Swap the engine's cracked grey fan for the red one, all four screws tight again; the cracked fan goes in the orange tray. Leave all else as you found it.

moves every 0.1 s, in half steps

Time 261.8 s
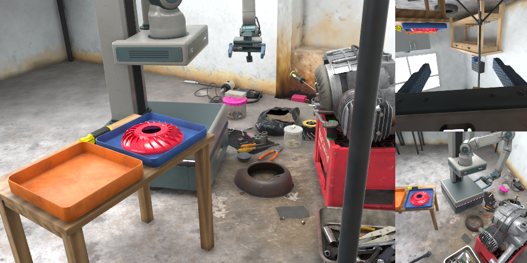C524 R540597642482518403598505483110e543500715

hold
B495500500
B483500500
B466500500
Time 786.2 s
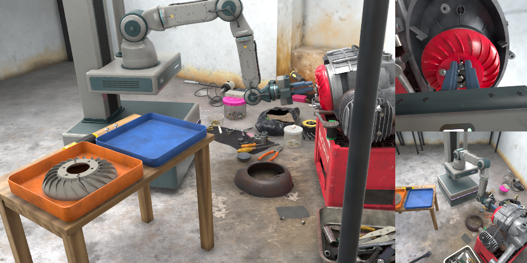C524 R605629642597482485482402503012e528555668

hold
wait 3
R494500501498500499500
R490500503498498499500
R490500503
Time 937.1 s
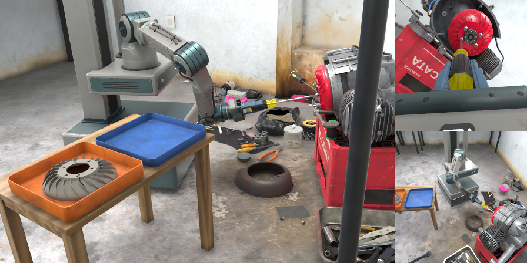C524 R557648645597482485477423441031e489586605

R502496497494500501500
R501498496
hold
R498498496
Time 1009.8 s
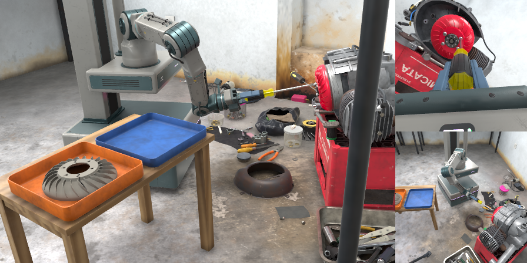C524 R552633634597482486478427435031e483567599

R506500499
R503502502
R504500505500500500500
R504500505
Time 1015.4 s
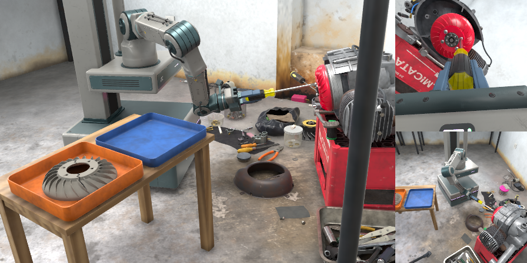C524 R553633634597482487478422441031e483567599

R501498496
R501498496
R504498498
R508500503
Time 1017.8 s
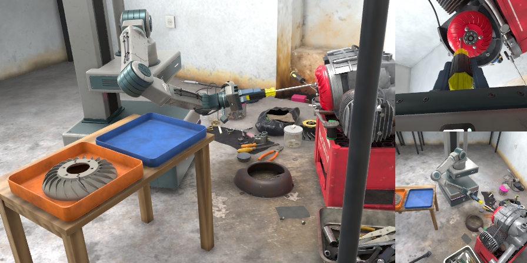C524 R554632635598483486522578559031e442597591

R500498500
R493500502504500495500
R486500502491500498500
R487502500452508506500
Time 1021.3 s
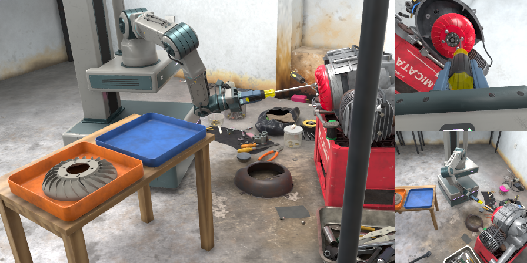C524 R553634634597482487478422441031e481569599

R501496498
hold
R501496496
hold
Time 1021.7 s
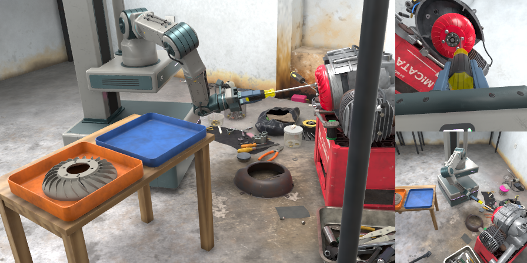C524 R553634634598483487478422441031e481568598

R501496496
R501496496
R499496494
R499496494
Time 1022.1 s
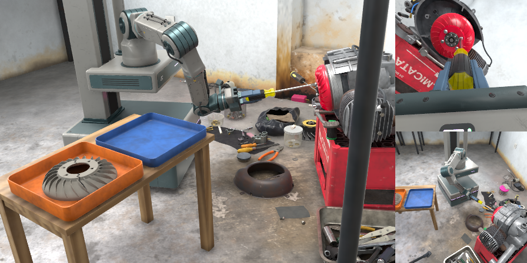C524 R553633634598482487478422441031e481567598

R501498496
R506498499
R509502505
hold
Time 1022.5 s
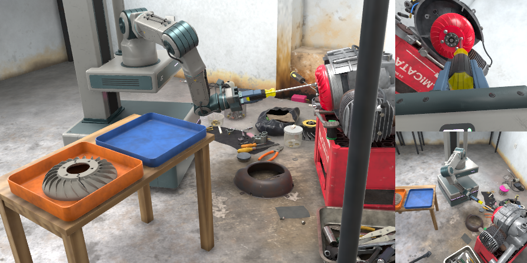C524 R554633634598482487478422441031e481567599

hold
hold
R503500502542492495500
R502502504585484488500
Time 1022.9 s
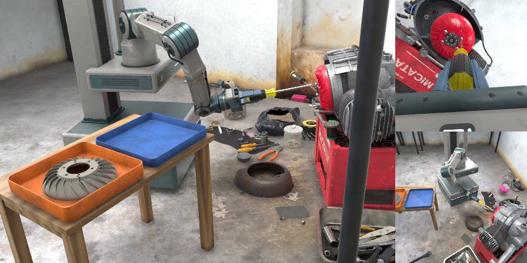C524 R554633634597482486477428434031e480569598

R502502504611480485500e442538473
R502500504612480486500
R502498504611478485500
R501498506611478485500e442540483
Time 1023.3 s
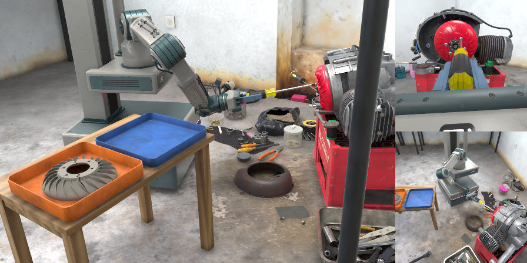C524 R554634635597482486485497401031e469576593

R501498506612478483500
R502496504612478483500
R502496504611478485500
R500494503609478483500e444540494
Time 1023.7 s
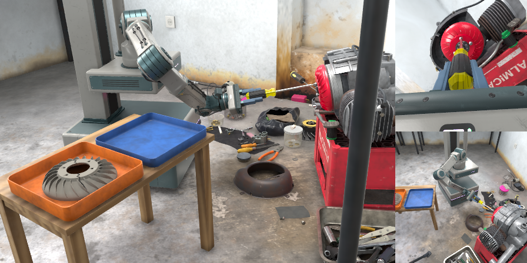C524 R554633635597482486502569427031e458584591

R500494503610478482500
R500494500612478483500
R500494500610478482500
R501494498610478482500
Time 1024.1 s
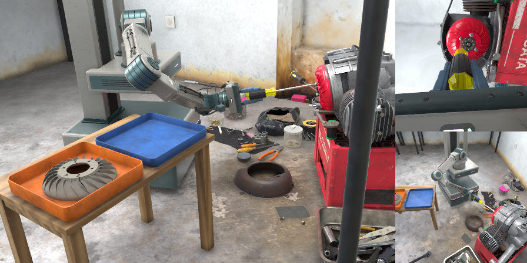C524 R554633635598483486517599497031e447592590

R501494498610478482500
R500494497605480483500e475520503
R501496498568486487500e497504500
R500498500529494492500
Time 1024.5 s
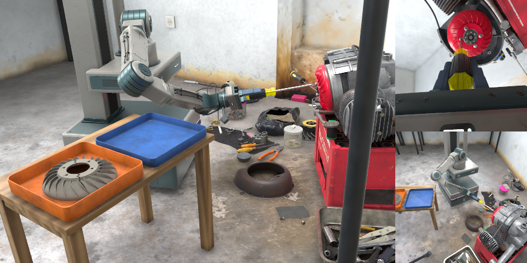C524 R554632635598483486522578558031e442596591

R493500502
R486500502491502498500
R487504500451510508500
R496502499407518512500
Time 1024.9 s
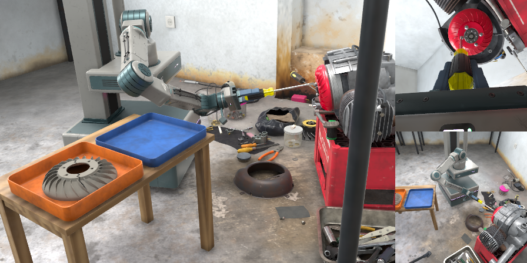C524 R552633635597482486523582553031e442595591

R501502498381522516500
R502502494377524516500
R501502496375524517500
R502502497375524517500
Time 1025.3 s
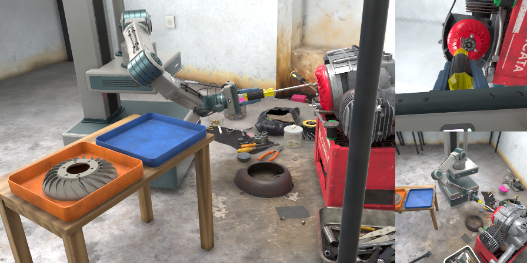C524 R552633635597482487514595471031e453586590

R502500497375524517500e545466504
R502500497377524516500
R501502496377524516500
R501502498375524517500
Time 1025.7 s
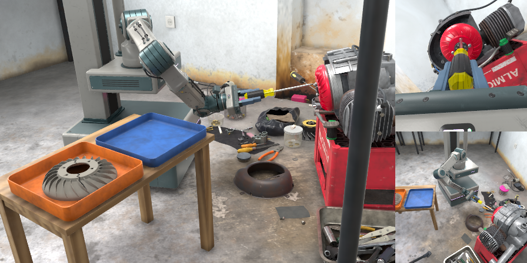C524 R553633634597482487495539408031e463579591

R501500498375524517500
R502500501377524516500
R500500500377524516500
R500500500384524516500
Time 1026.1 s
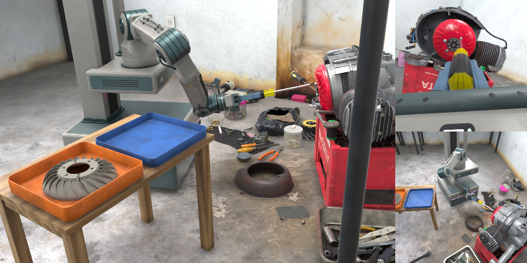C524 R553634634597482487480455413031e476571596

R503498500415518512500
R507498501452510506500
hold
R503500502
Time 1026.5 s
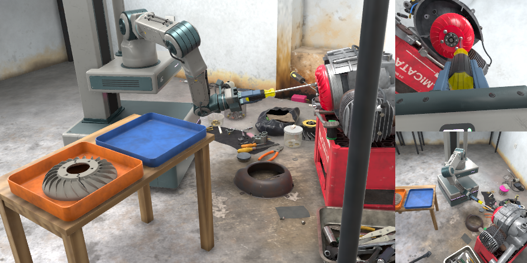C524 R553633634597482486477423441031e483567599

R502502504500500500500
hold
R502502504
R502502504
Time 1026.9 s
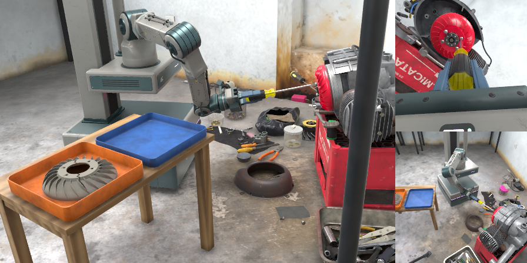C524 R553634634597482486477423441031e483568600

hold
R502502504
R504498501
R505496496
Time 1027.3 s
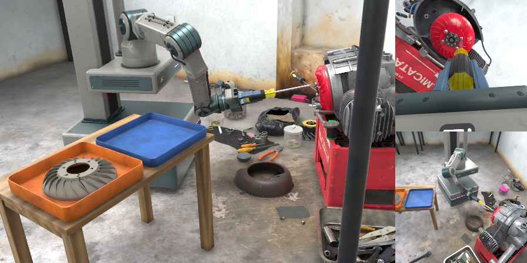C524 R554634635597481485476423441031e484569600

hold
R501498498
hold
hold
R502500501542490495500
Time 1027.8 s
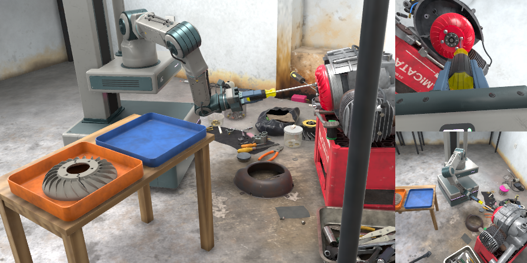C524 R554633634597482486477423441031e483568600

R502500501585482488500e451528475
R503500502611478485500
R502500504611478485500
R502500504611478485500
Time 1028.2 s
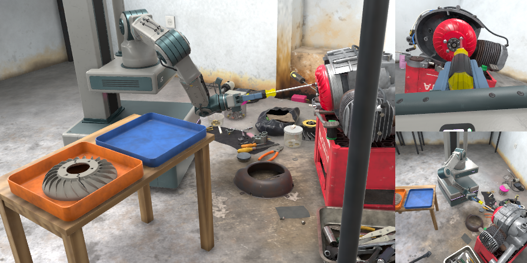C524 R554634634597482486482478404031e473574595

R502498504611478485500e442542483
R501498506611478485500
R501496506611478485500
R502496504611478485500
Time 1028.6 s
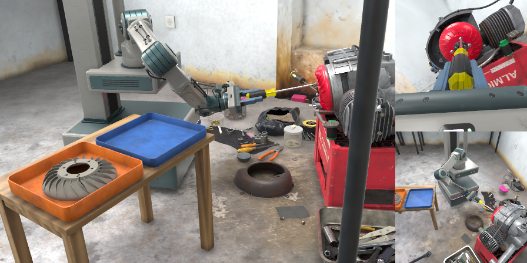C524 R554634635597482486497553415031e462582591

R500494503611478485500
R500496503612478483500e442544496
R502496501612478483500
R500494500612478483500
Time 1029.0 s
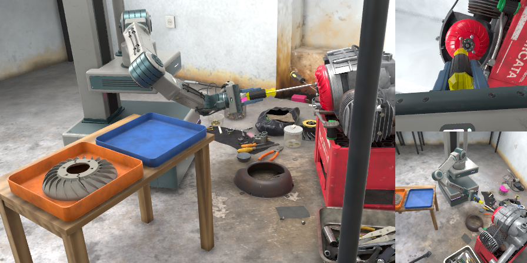C524 R554633636597482486514596478031e451590590

R500494500609478483500
R500494497609478483500
R500496497603480484500e464532507
R501496498570486488500
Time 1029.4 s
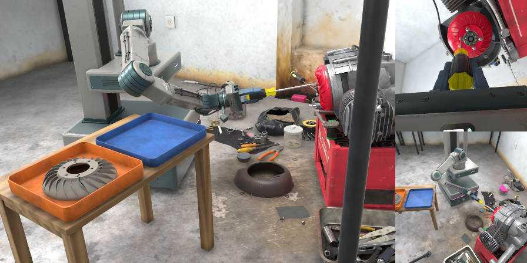C524 R554632635598483487522583552031e442597591

R500498500e500506503
R493500502e507492498
R486500502490502500500e512480494
R489504501452508506500
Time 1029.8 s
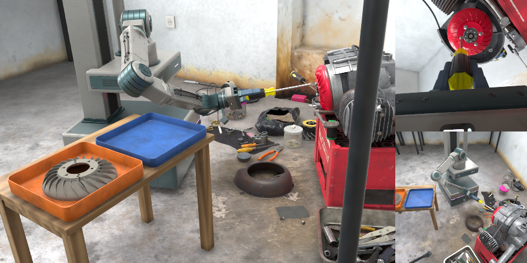C524 R553632635597482486523576561031e442596591

R496502499407516512500
R501504498382522515500
R502502497377524516500
R504504498375524517500
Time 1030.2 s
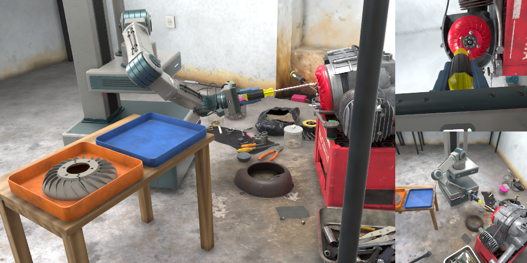C524 R552633635597482487519598503031e451588590

R501502498375524517500e550464504
R501502498375524517500
R501502498377524516500e549468508
R503502500377524516500
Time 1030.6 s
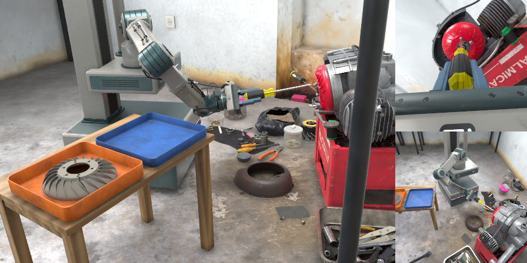C524 R553634635598482487500558418031e462580591

R503502500377524516500
R501500498375524517500
R501500498375524517500
R500500500375524517500
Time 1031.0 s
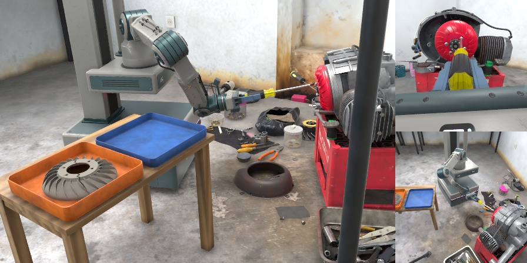C524 R553634634597482487483475405031e474572595

R502500501382522515500
R503500500416516511500
R507498498452510506500
hold
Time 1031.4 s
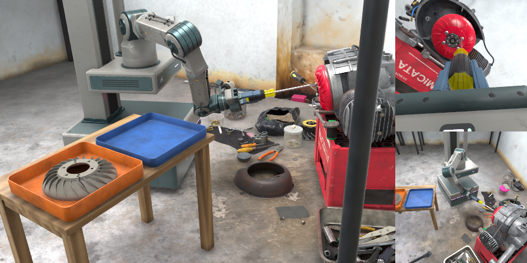C524 R553634634597482487478424439031e484567600

R501498498494502501500
R501496496
R499496494
hold
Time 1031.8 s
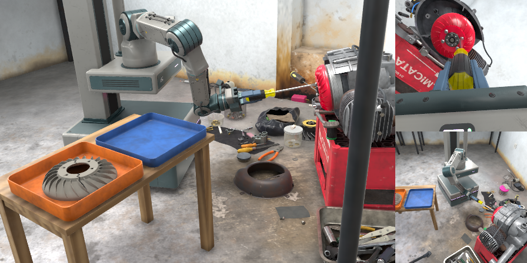C524 R553633634598482487478422442031e485566600

R500498497
R500496497
R501496496
R503498500
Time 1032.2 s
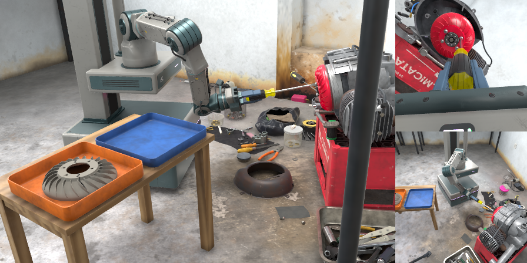C524 R553633633598483487478422441031e484565600

R508500503
hold
R503500502
hold
hold
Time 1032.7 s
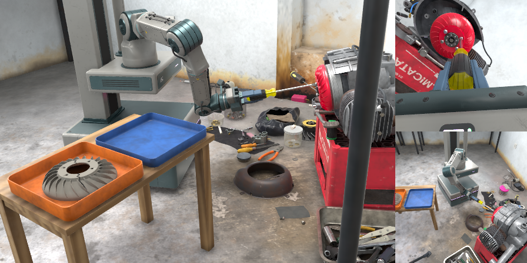C524 R554633634597482486477422441031e485566601

R502502501543492493500
R502502504585484488500e452530473
R502502504611480485500
R502500504611480485500
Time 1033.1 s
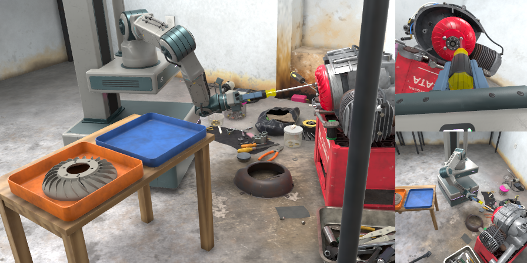C524 R554634634597482486480459411031e477571596

R502500504611480485500
R502498504611478485500e442538480
R502498504612478483500
R502496504612478483500
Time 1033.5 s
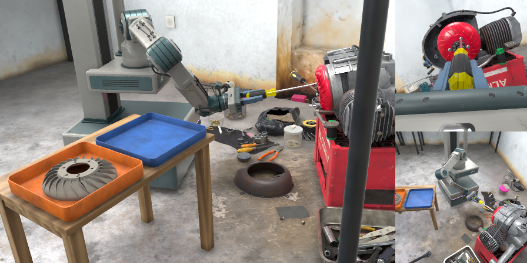C524 R555634635597482486493536407031e466579592

R502496504612478483500
R500494503611478485500e443538491
R500494503612478483500
R500494500612478483500
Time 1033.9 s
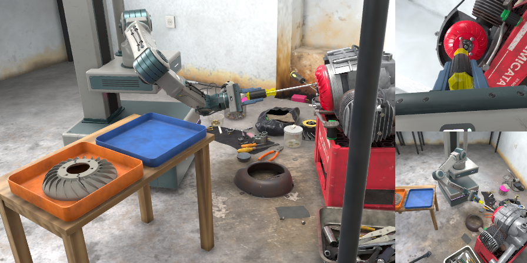C524 R555633635597483486508586450031e455587590

R500494500610480482500
R500494500610480482500
R500494497610480482500
R500494497605480483500e448544508
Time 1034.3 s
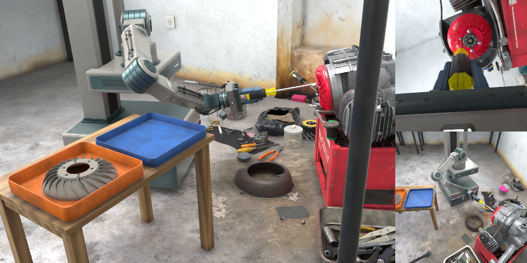C524 R554632635598483486521591536031e445594591

R500496497568488487500
R500498500528496494500
R493500499
R487500500491502498500
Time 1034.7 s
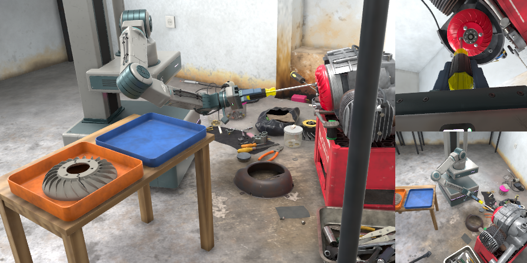C524 R554632635598483486522575562031e440598591

R487502500452510503500
R496502499407518512500
R501502498382522518500
R502502497377524518500
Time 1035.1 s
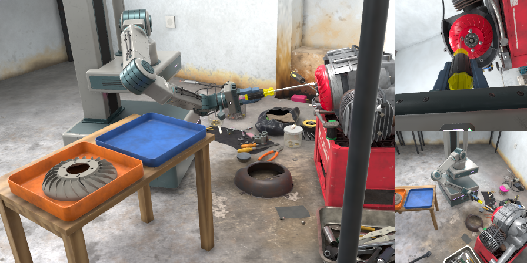C524 R553633635597482486521595525031e445593590

R502502497375524517500
R501502496375524517500
R501502496375524517500
R502502497375524517500
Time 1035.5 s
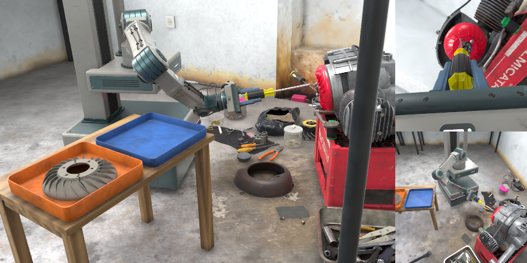C524 R553633634597482486504574433031e457583590

R502502497377524518500
R501500498377524518500
R501500498375524517500
R500500500375524517500
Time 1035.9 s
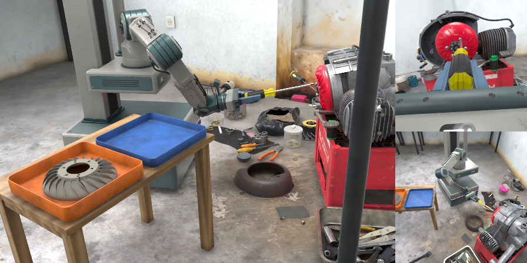C524 R553633634597482486485496401031e470575593

R500500500377524516500e560466524
R502500501384522516500
R506500499416516511500
R506500499452510506500
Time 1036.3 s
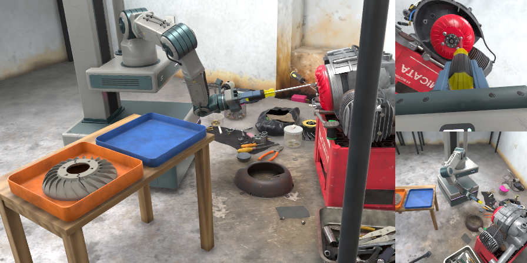C524 R553633634597482487477428435031e481568598

R503498500
R502500504494502501500
R502500504500500500500
R502502504
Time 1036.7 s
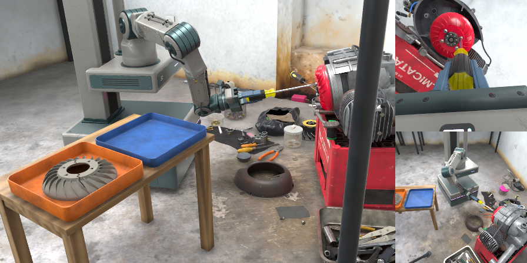C524 R554634634597482486477422442031e483568599

R502500504
R504502505
R502500504
hold
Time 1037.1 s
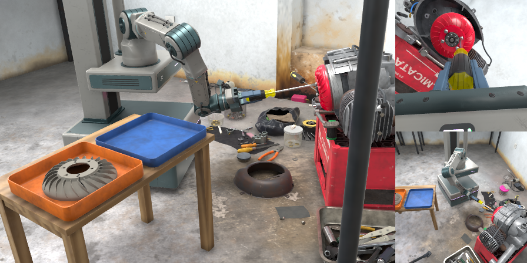C524 R554634635597482485476423441031e483569600

R504496498
R506494495
R508494493
hold
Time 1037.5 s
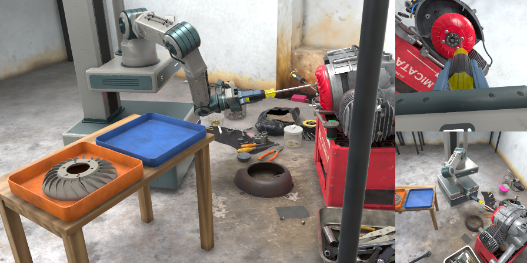C524 R554634634597482486478422441031e483568599

hold
hold
R504498498
R501498498
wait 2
R501498496
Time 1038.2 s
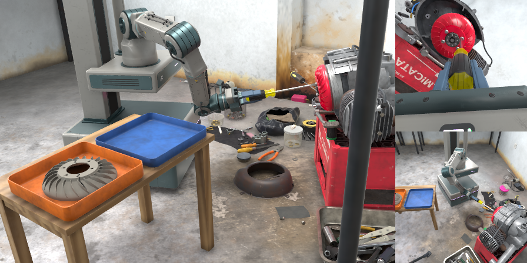C524 R554634634597482486478422441031e483568599

R501496496
R499496494
R501496496
R501498496
